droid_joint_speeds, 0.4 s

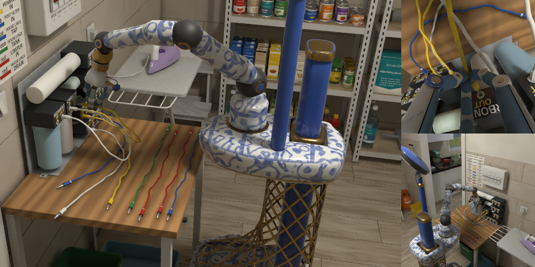R joints -45 49 -59 86 49 57 -59, 630 84 220, 23 0 -97, 78 60 19, 2, tips 0 -9 145, 10 6 147, -7 0 144. Torso joints 582. Base. Camera -39 1747 1075, 14 -87 -48, -98 -18 4

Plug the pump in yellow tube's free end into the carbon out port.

[0.11, 0.08, 0.05, -0.19, 0.01, 0.06, 0.04, 1.00, 0.000, -0.007, 0.004, 0.006, 0.005, 0.005, -0.009, 0.005, 0.005, 0.000, 0.000, 0.000, 0.000]
